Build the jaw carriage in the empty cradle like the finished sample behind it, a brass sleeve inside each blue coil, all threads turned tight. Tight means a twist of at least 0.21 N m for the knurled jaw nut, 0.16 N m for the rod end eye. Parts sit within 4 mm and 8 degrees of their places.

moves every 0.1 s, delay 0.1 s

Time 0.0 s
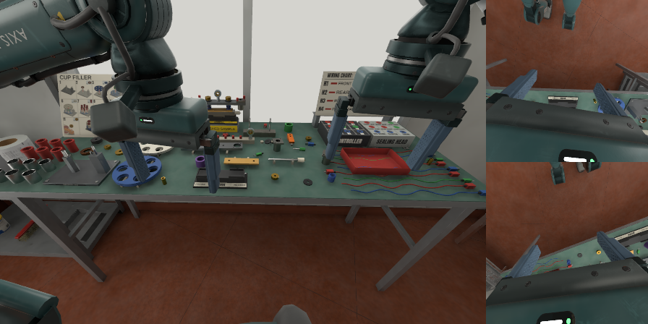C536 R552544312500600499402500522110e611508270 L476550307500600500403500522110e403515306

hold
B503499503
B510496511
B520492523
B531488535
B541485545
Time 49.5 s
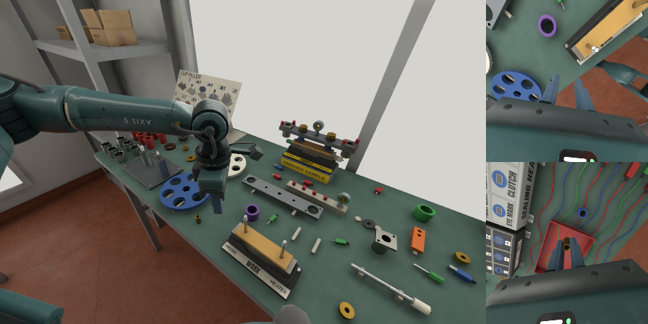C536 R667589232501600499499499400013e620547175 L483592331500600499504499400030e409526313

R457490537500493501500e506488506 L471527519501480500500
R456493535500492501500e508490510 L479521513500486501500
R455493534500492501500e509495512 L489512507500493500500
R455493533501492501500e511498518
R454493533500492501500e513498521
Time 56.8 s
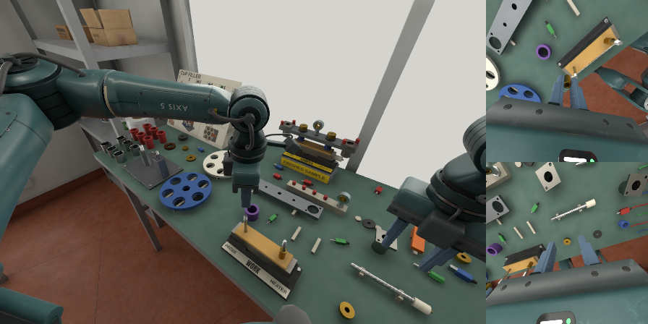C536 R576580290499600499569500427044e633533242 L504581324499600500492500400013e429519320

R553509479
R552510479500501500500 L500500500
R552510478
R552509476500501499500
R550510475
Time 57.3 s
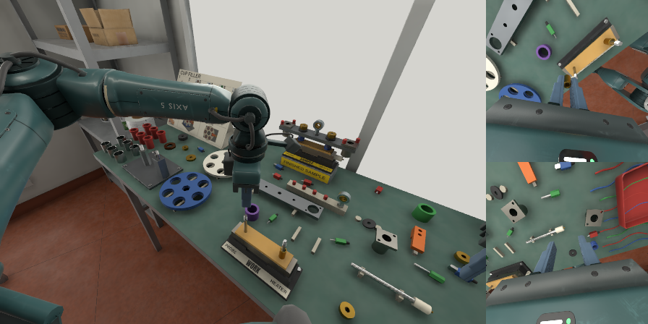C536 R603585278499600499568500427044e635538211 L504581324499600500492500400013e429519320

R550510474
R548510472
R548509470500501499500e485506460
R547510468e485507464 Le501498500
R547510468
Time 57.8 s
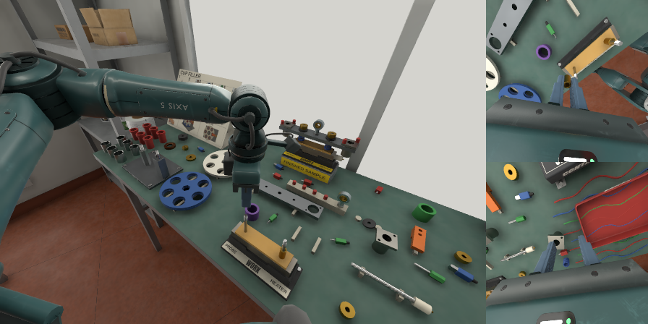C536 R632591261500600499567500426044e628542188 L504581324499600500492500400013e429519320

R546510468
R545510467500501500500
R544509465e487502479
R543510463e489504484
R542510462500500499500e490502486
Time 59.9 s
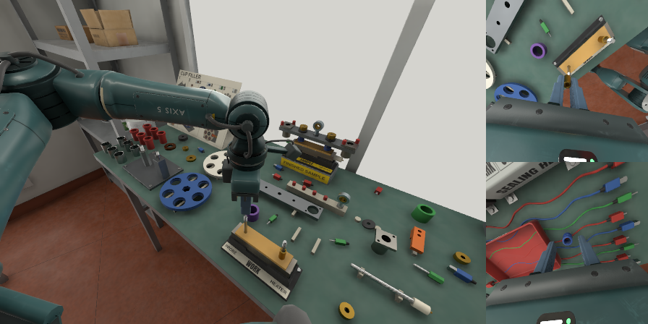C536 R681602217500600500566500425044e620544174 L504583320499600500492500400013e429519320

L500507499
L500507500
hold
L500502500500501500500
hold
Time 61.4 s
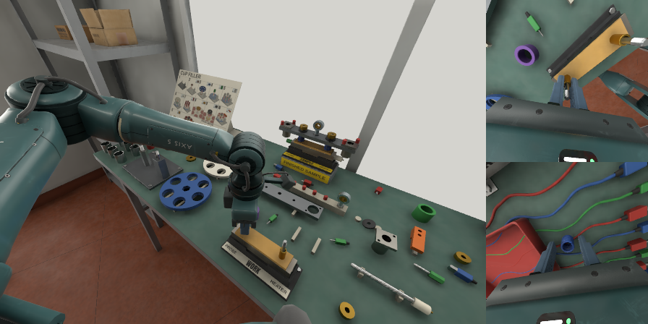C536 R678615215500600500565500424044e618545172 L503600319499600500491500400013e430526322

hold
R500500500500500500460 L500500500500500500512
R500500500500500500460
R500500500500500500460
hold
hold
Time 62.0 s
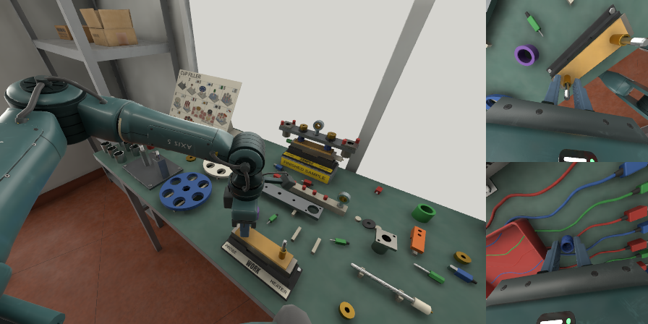C536 R678615215500600500565500424024e618545172 L503600319499600500491500400025e430526322

hold
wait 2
R500487500 L500488500
R498473501e497498496 L499476500500499500500
R490465509500499500500e496497495 L491467501500497500500
R481465519500497500500e497495496 L480466502500494500500
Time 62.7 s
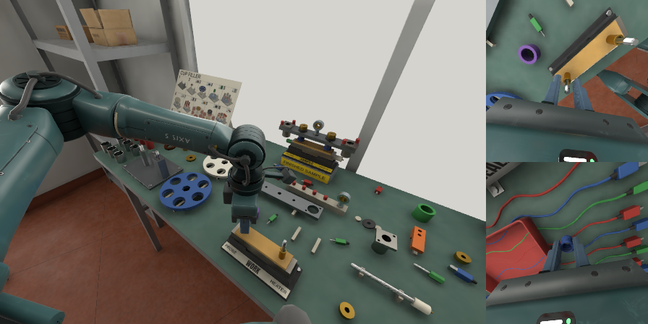C536 R677607216500600500565500424023e617544171 L503593319499600500493500400025e428522320

R471473529500495500500e498494497 L466476504500490500500
R465482534500494500500e500499500 L456489505500487500500
R462486537500494501500 L450495505500486500500
R462487539500493501500 L450496505500485500500
R463488538500493500500 L450497505499485500500
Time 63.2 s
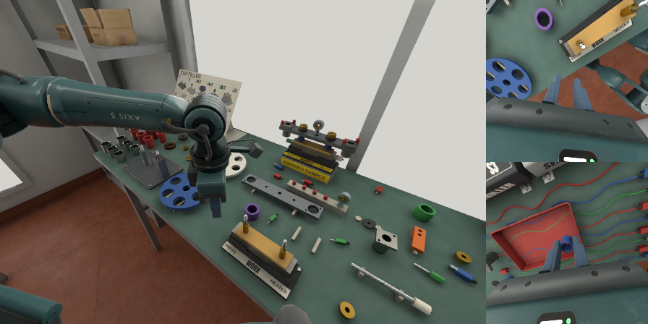C536 R660596232500600500572500431023e618542172 L482584322500600500514500401025e405521310

R463488538500494500500e510500512 L451497505500486500500
R461487537500494501500e512501515 L451496505500486500500
R461488536500494501500e514502520 L453496505500486500500
R459489535500493500500 L461497504500488501500
R458490534500493500500 L473498503500492501500
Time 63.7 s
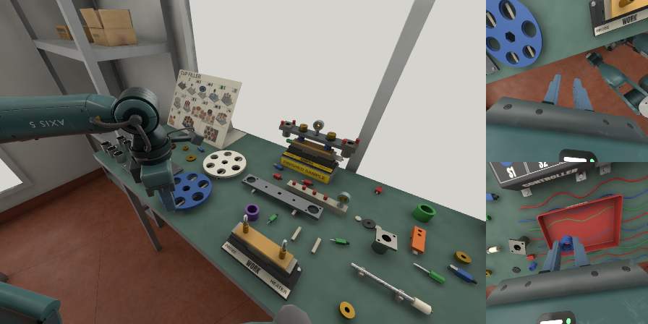C536 R640589252501600500580499440023e624542181 L457582325501600500539500408025e386527293

R458491533500494501500 L486499502500496500500
R457491532500494501500
R456491532500493500500
R456491531500493500500 L500500500500500501500
R456491531500494501500
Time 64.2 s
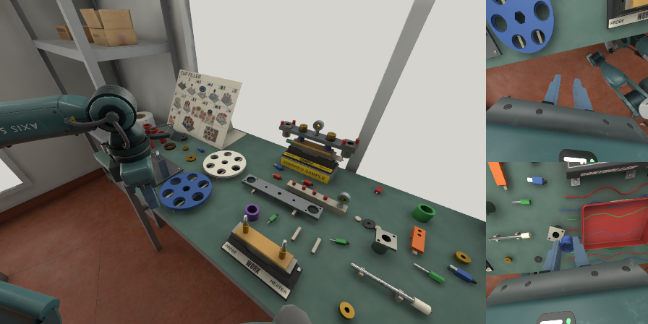C536 R617585270501600500587499450023e633539199 L451581325500600500544500410025e384528291

R455492531500494501500
R454493530500493500500
R454493528500493500500
R452494526501493500500e498491555
R451495525501493501500
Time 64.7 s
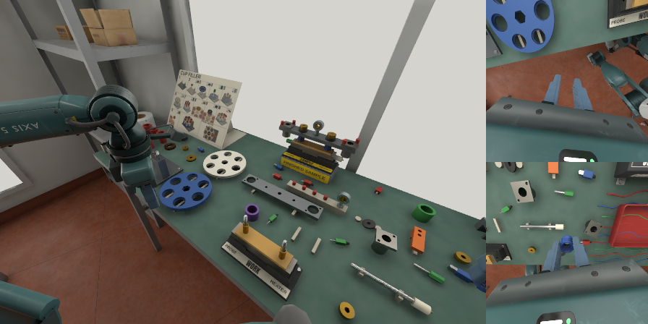C536 R590580287501600500593499462023e636536228 L451581325500600500544500410025e384528291

R451495524500493500500
R451496524500494500500
R451496524500494501500
R451496523500493501500e474491553
R451496522500493500500e471491550
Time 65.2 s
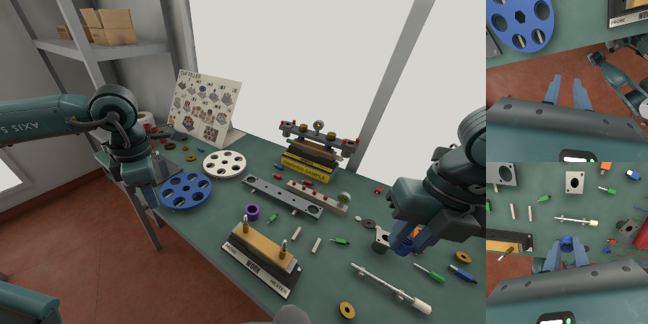C536 R567578298500600499596500473023e626532259 L451581325500600500544500410025e384528291

R449497521501494500500e466492548
R448498519501494500500e464494544
R448499518500493500500e460494541
R448500517500493501500
R448501516500494501500
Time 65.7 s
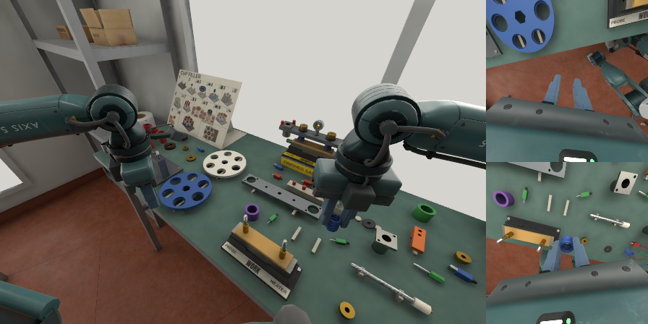C536 R539577309501600499599499485023e606528282 L451581325500600500544500410025e384528291

R448501515501494500500
R448500515501493500500
R448500515500493501500
R450502515500494501500
R463510511501496500500
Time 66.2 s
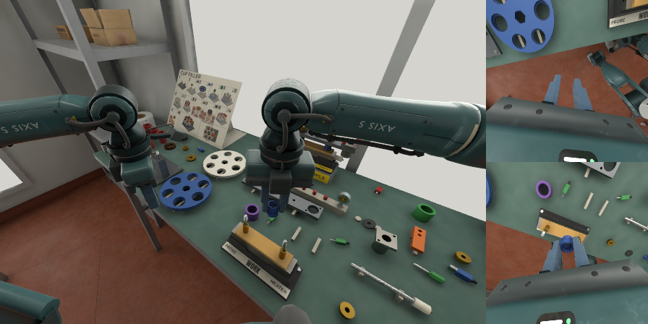C536 R512578317501600499600499496023e580528295 L451581325500600500544500410025e384528291

R478516507501497500500
R491513503
R498505501
hold
R501500500
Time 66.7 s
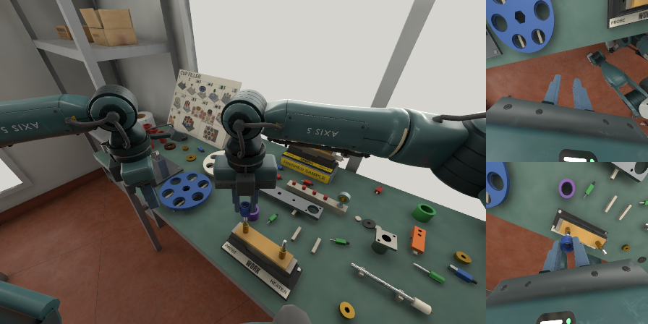C536 R503583320501600500600499500023e574530297 L451581325500600500544500410025e384528291

hold
hold
hold
R500510500
R501520500500500501500
R501525500
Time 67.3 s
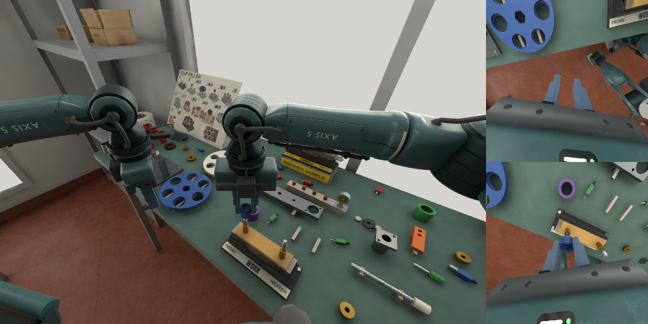C536 R503588319500600500600500500023e575532297 L451581325500600500544500410025e384528291

R500524500
R500522500
R500519500
R500517500
R500515500
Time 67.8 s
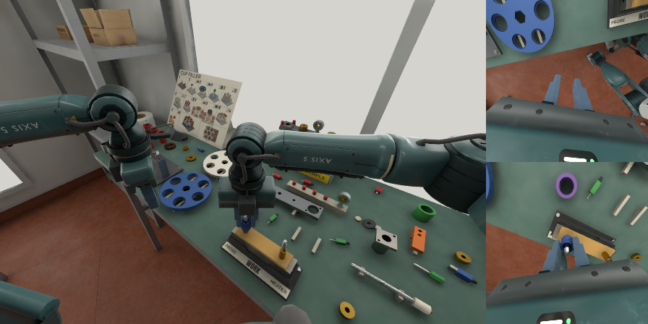C536 R503598319500600500600500500023e575538298 L451581325500600500544500410025e384528291

R500508500
hold
hold
R500502500500500500512
hold
hold
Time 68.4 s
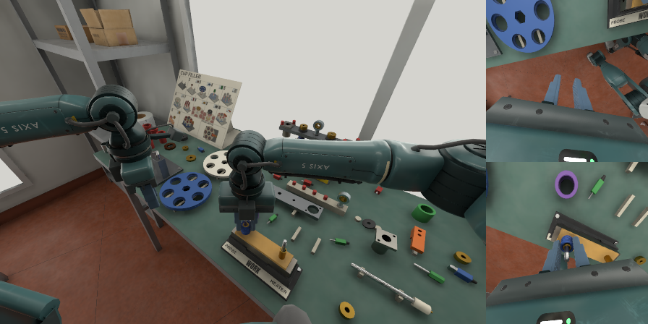C536 R503600319500600500600500500034e575539298 L451581325500600500544500410025e384528291

hold
hold
hold
R500490500
R500479500
R500469500
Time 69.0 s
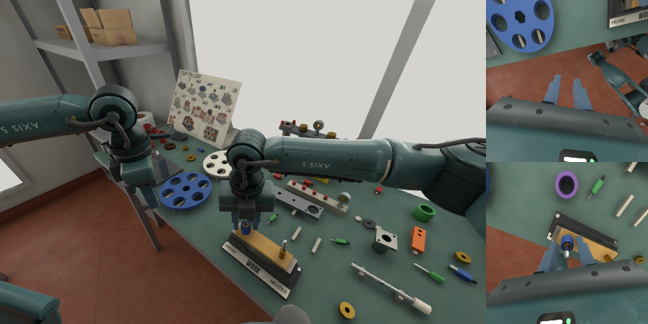C536 R503596319499600500600501500035e575537298 L451581325500600500544500410025e384528291

R500464500
R500469499
R500477499
R500488500
hold
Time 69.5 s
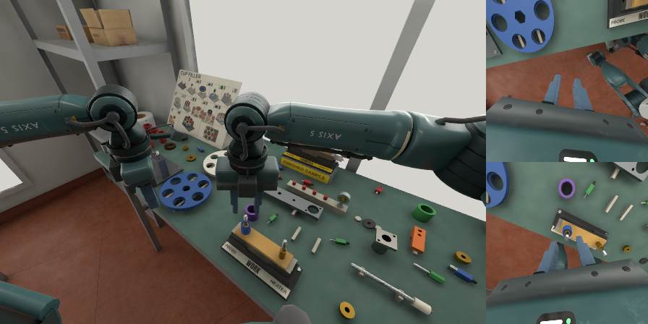C536 R503582319499600500600501500035e575530297 L451581325500600500544500410025e384528291

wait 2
B500501499
B501504496
B501508493
B502513489
B502517485
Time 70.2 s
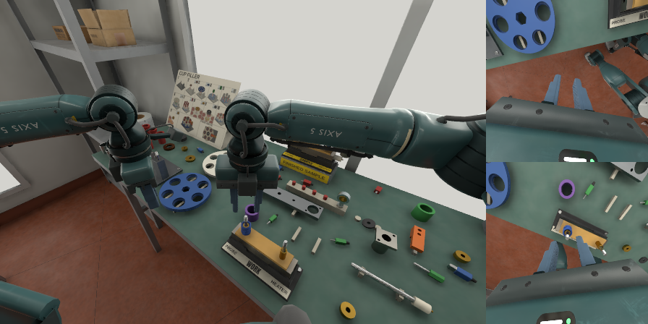C536 R503582319499600500600501500035e575530297 L451581325500600500544500410025e383528292

B503521480
B504525477
B504529475
B504531472
B505533470
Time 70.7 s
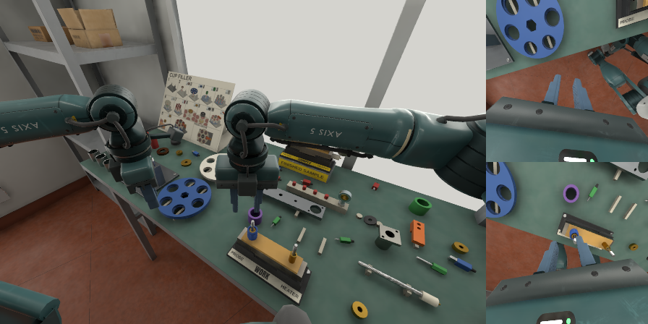C536 R503582319499600500600501500035e574530297 L451581325500600500544500410025e383528293

B506535468
B506537467
B506538465
B506539465
B506538465
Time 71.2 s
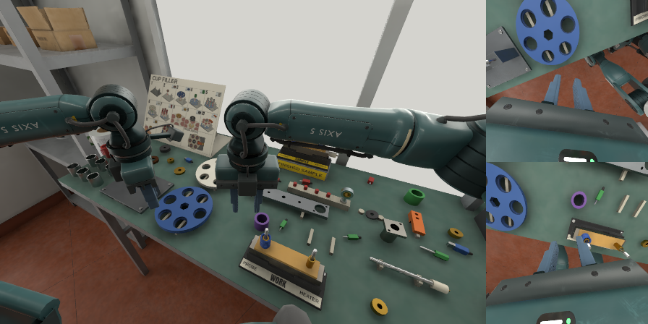C536 R503582319500600500600500500035e574530297 L451581325500600500544500410025e383528293

B506538466
B506537467
B506535468
B505533470
B504530472
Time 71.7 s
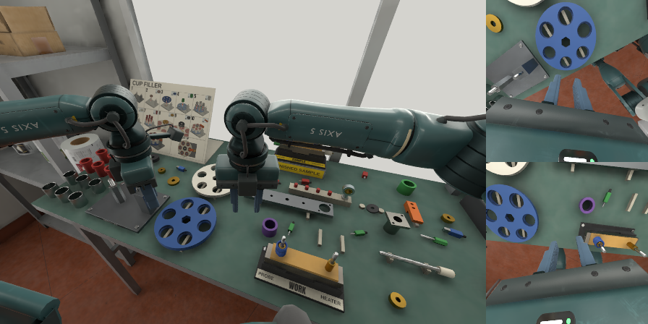C536 R503582319500600500600500500035e575530297 L451581325500600500544500410025e383528293

B504527475
B504524478
B503521481
B502517485
B502512489
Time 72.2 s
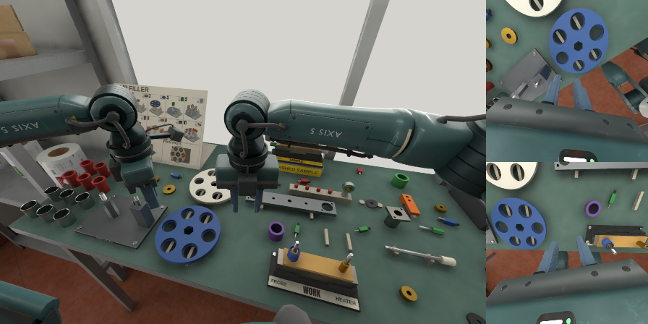C536 R503582319500600500600500500035e575530297 L451581325500600500544500410025e384528291

B501507493
B500503497
hold
hold
hold
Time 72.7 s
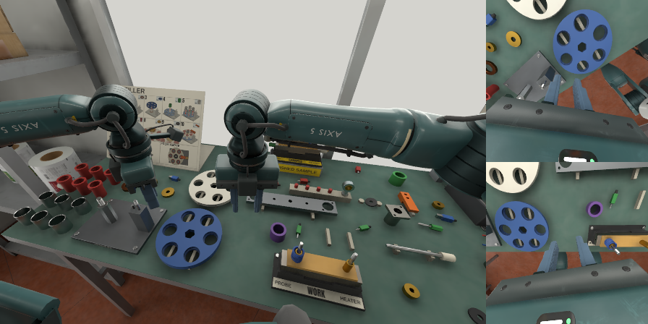C536 R503582319500600500600500500035e575530297 L451581325500600500544500410025e384528291

hold
R513502501499505500497 L513503504500503500540
R528504501498511500500 L528506508500506500540
R543506503497516501500 L542509512500508500540
R550507503497519501500 L549511515500509500500
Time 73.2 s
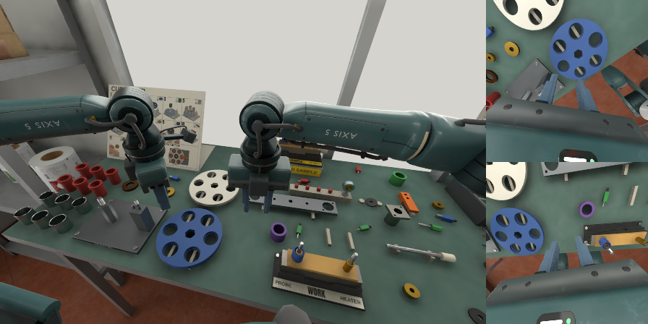C536 R514584320499600498599501486032e584531295 L461584328500600500537500407045e391526300

R553508503497521501500 L552512516500510500500
R554508503497522501500 L553512516500511500500e548495534
R554507503497521501500 L552512515500511499500e549498529
R553507503497521502500 L552512515501511499500e549501525
R553508503497521502500 L552512516501511500500
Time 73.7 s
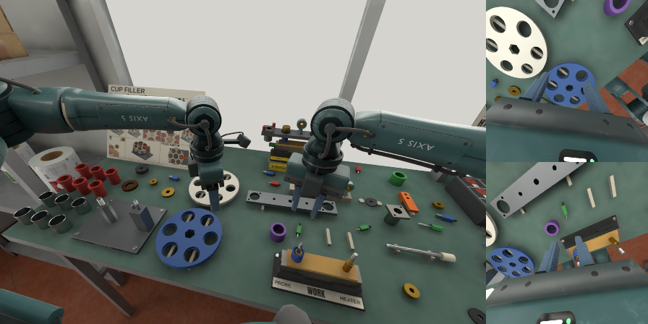C536 R542588322495600494586501449032e607535282 L489590336500600500519500402067e417524317

R553508503497521502500 L553511516500511500500
R553507504497521502500 L552511516500510499500
R553507504497521502500 L552512516500510499500
R553507504498520502500 L552512516501511500500
R553507504498520503500 L552512516501511500500
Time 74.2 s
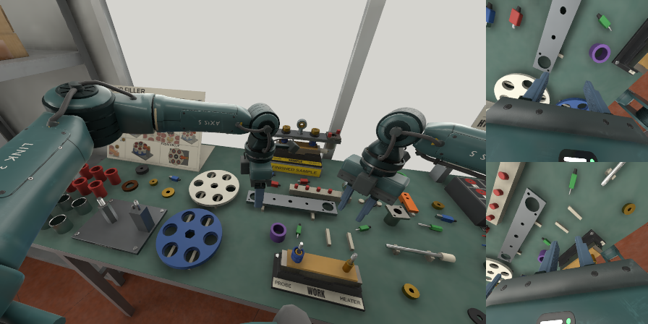C536 R573593324487599492557501418032e621538267 L520597345499600500497500400067e446530324

R553507504498521503500 L551512516501511499500
R552508504498521503500 L549512516500510499500
R552508505499521503500 L541509514500508500500
R553507505499521503500 L530506510501506500500
R553507505499521503500 L516503506501504500500
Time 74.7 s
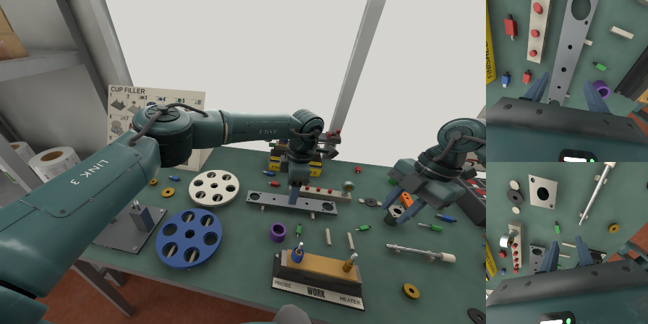C536 R601597326479598496521500402032e628541255 L542602351499600500482500402067e473537320

R552507505500521503500
R552507505500521503500
R553507505500521503500
R553507505500521503500
R552508505501520503500e499500503
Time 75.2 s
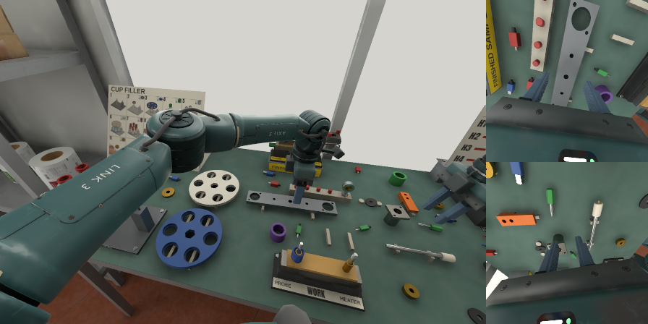C536 R627600328473596504486500401032e630543252 L542603352499600500481500402067e475538319

R544506505501517502500 L500500500
R534504504500513501500
R518502502500507501500
R507501501500503500500
hold
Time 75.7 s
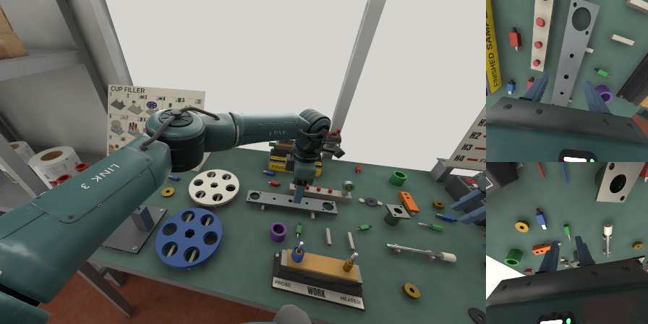C536 R642602330472595510467500406032e629543255 L542602352499600500481500402067e475537319

hold
hold
hold
hold
R494509501
R489519502
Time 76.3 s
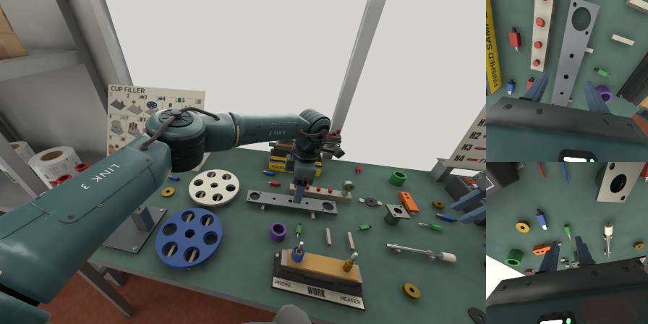C536 R641603330472596510467500406032e629543255 L542602352499600500481500402067e475537319

R490529502
R495533502
R498530501
R500521500
R500511500
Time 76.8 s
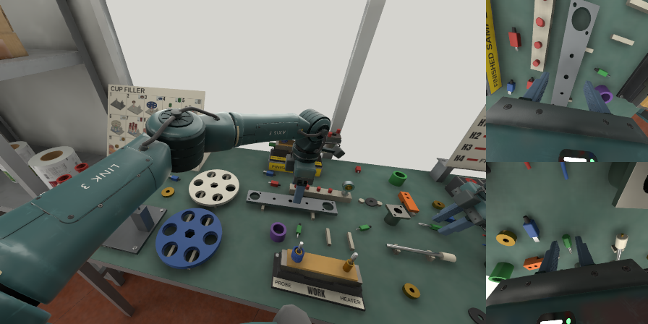C536 R638618330472596510467500406032e627549256 L542602351499600500481500402067e475537319

hold
hold
hold
R500501501500500500468
hold
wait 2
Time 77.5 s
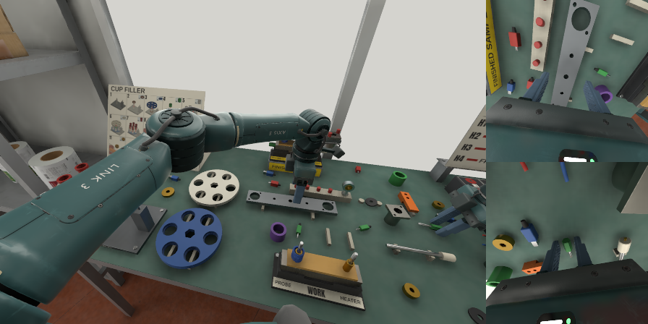C536 R638618330472596509467500406016e627550257 L542602352499600500481500402067e475537319

hold
hold
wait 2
R500487500 L490494498
R498473498500499500500 L478488496
R490462492501493500500 L465480495
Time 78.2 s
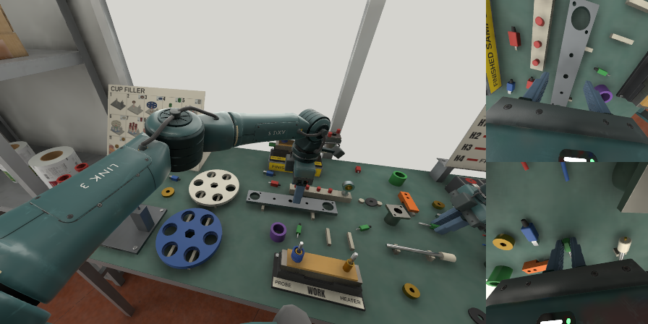C536 R638613330472596510467500406015e628547255 L538600351499600500481500402067e469535321

R480461485500485500500 L459477493e452479508
R470465477500477500500 L456475492e451478505
R462472472500471500500 L455475492
R459476470500469500500 L455475492
R459477471499469500500 L455476492
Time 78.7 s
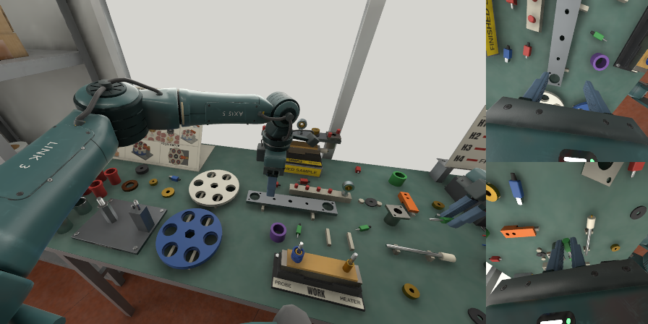C536 R624598320471596500503501400015e633541244 L517588347500600501481500402067e443525323

R460479472499469500500 L455476492
R459480473500468500500 L455475492
R459483475500469501500 L455475492
R458485478499469501500 L455475492
R458487480499468500500 L456476493500500500500
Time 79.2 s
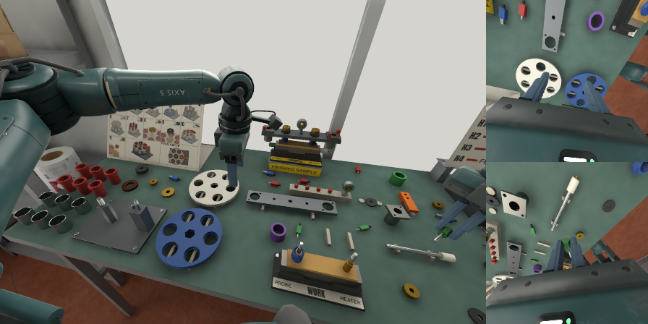C536 R603587306475596484556501417015e633539242 L493575343500600500481500402067e420520317

R458489481499468500500e496494514 L458477493e463492480
R458491483500469500500 L465481494499500500500
R459491484500470500500 L475486496
R459493486499469500500 L487493498
R458496488499469500500
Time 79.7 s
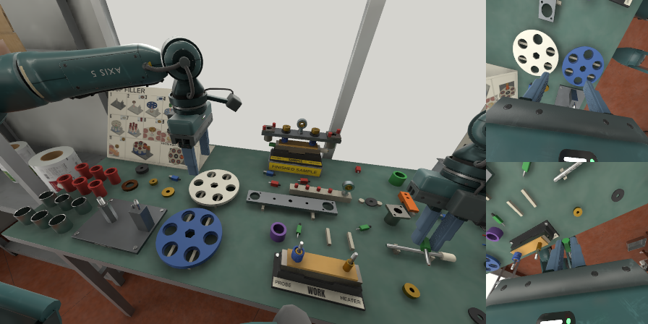C536 R580581297489596473593500462015e630536253 L475565340500600500481500402067e406518310

R457499491500469500500
R457500493500470500500e479489535
R457502495500470500500e474484537
R457503496500470500500e471488537
R457504497500469501500e465487537
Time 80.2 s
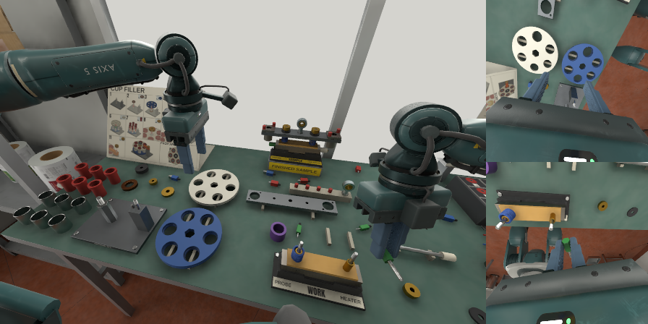C536 R555581292507596471597500524015e617532272 L475565340500600500481500402067e406518310

R456506499499469500500e461489537
R455508501500470500500e456495536
R454511503500470500500e454498533
R455514506500469500500e449493529
R454515508500469500500e447494525
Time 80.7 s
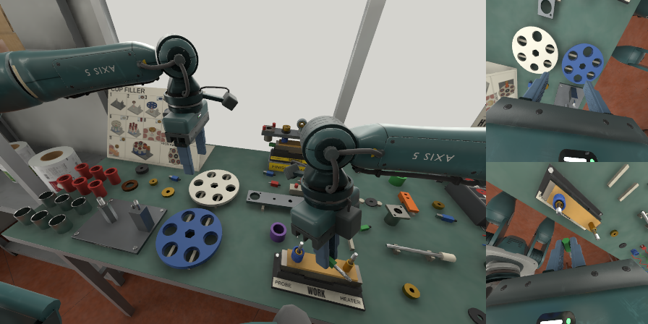C536 R534585293521595478572500569015e593527290 L475565340500600500481500402067e406518310

R453516508500469501500e446503521
R455515508500470501500e449507516
R462513507500475500500
R471510506500481500500
R483505503500489500500
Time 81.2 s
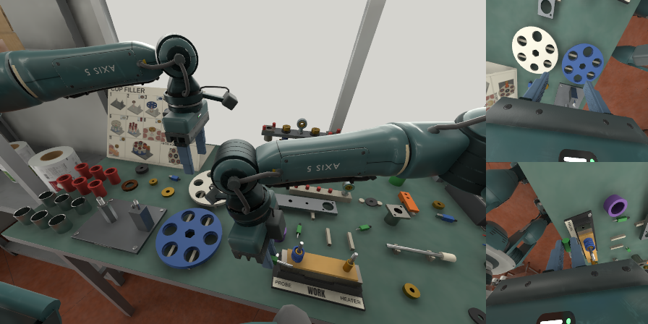C536 R510593297529595491526501597015e568529298 L475565340500600500481500402067e406518310

R494502501
hold
hold
hold
hold
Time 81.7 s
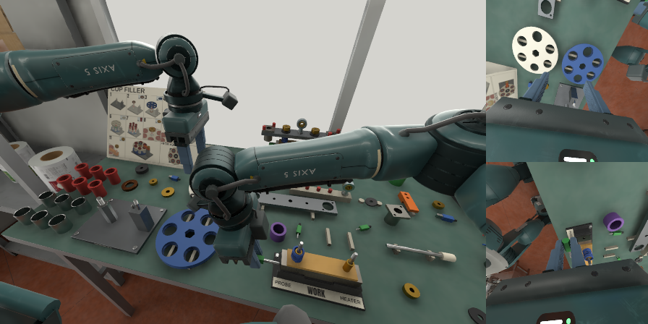C536 R508594297530595492522501597015e566530298 L475565340500600500481500402067e406518310

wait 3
R501508506
R503518512
R505526517
R505528519
R505525517
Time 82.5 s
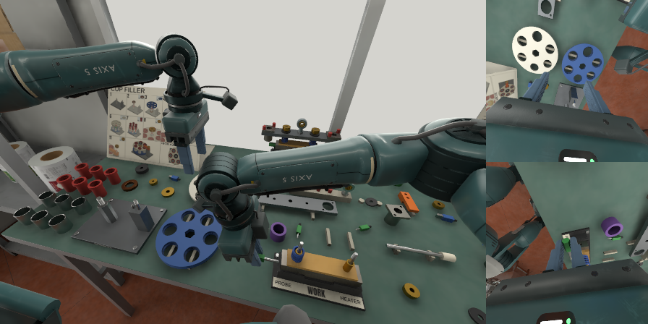C536 R510602303530595492522501597015e567535299 L475565340500600500481500402067e406518310

R504519513
R504510506
R504503501
R505500499
R506500499
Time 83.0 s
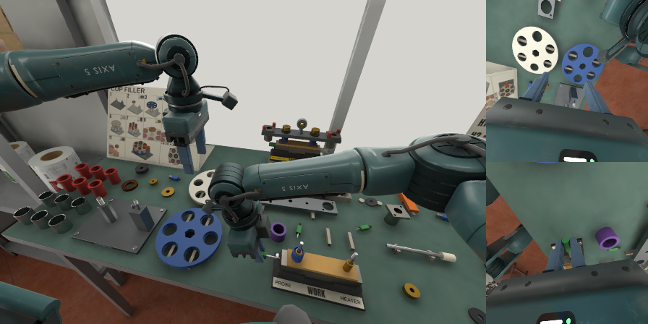C536 R512608307530595492522501597015e568537299 L475565340500600500481500402067e406518310

R504500499
hold
hold
hold
R509500498
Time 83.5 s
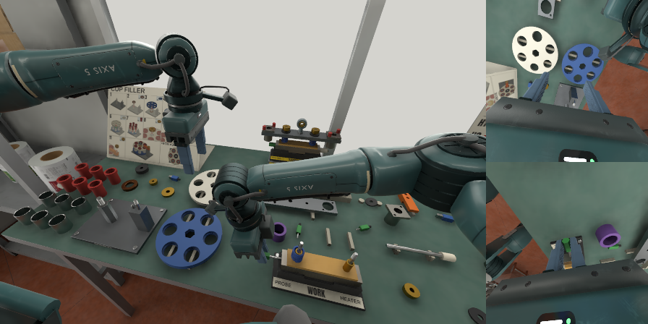C536 R513608306530595492523501597015e569537299 L475565340500600500481500402067e406518310

R517500496
R517500496
R512500498
R506500499
hold
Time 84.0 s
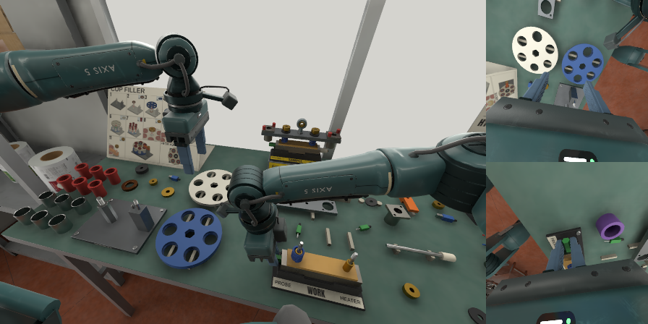C536 R520608305529595492522501597015e576537297 L475565340500600500481500402067e406518310

hold
R501500500500500500513
hold
hold
hold
hold
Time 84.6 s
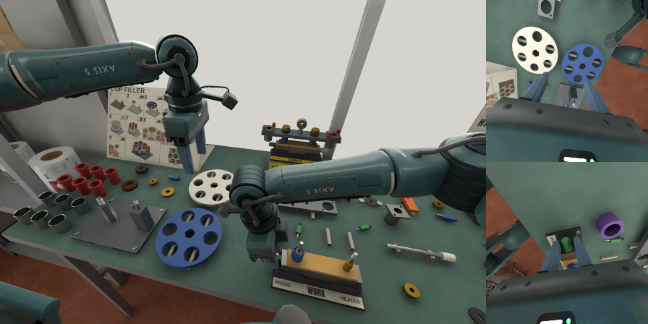C536 R520608305529595492522501597028e576537297 L475565340500600500481500402067e406518310

hold
R500487500
R501472500
R504459499500503500500
R510454499500509500511
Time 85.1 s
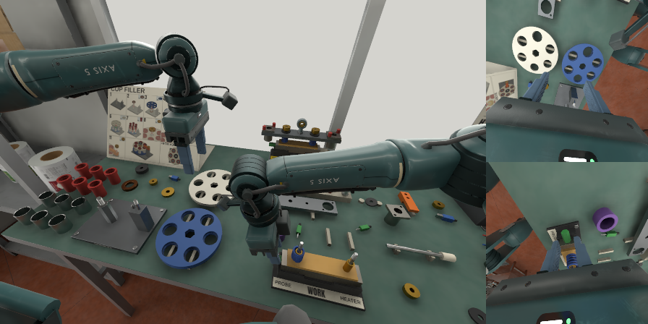C536 R521598305529595492524501597028e578531297 L475565340500600500481500402067e406518310

R521458499500517500500
R531467498499525500500
R536476498499530500500
R537482499500530500500 L502501500
R537486499500530500500 L510506502
